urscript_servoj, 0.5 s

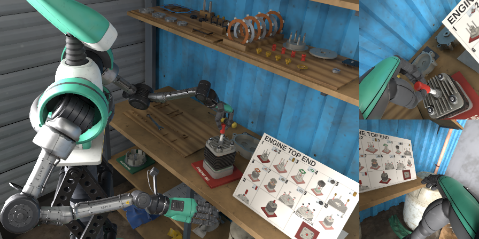R joints -42 36 9 129 -3 -25 67, 383 -293 166, 51 29 -81, 84 -38 39, 96, tips 15 -21 118, 21 115 119, 4 116 120, -12 116 116, -28 111 97. L joints 41 14 -38 94 2 -96 53, 559 108 251, 3 3 -100, -93 -36 -4, 10, tips 14 -33 124, 23 -57 125, 5 -58 125, -10 -43 56, -22 -42 51. Torso joints 444. Base. Camera 184 -1098 1038, 13 84 -52, 99 -12 5
servoj([-0.7265, 0.6260, 0.1581, 2.2576, -0.0442, -0.4441, 1.1762]) # right
rq_move(0) # right
set_thumb([0.015, -0.021, 0.118]) # right
set_index([0.021, 0.115, 0.119]) # right
set_middle([0.004, 0.116, 0.120]) # right
set_ring([-0.012, 0.116, 0.116]) # right
set_little([-0.028, 0.111, 0.097]) # right
servoj([0.7092, 0.2405, -0.6621, 1.6351, 0.0309, -1.6803, 0.9267]) # left
rq_move(230) # left
set_thumb([0.014, -0.033, 0.124]) # left
set_index([0.023, -0.057, 0.125]) # left
set_middle([0.005, -0.058, 0.125]) # left
set_ring([-0.010, -0.043, 0.056]) # left
set_little([-0.022, -0.042, 0.051]) # left
set_torso([0.444])
set_base([0.000, 0.000, 0.0000])

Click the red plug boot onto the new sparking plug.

rq_move(1) # right
set_ring([-0.012, 0.115, 0.117]) # right
set_little([-0.028, 0.113, 0.096]) # right
servoj([0.6993, 0.2422, -0.6646, 1.6293, 0.0262, -1.6650, 0.9311]) # left
rq_move(255) # left
set_thumb([0.017, -0.055, 0.115]) # left
set_index([0.021, -0.044, 0.120]) # left
set_middle([0.005, -0.047, 0.119]) # left
set_base([0.000, 0.000, 0.0002])
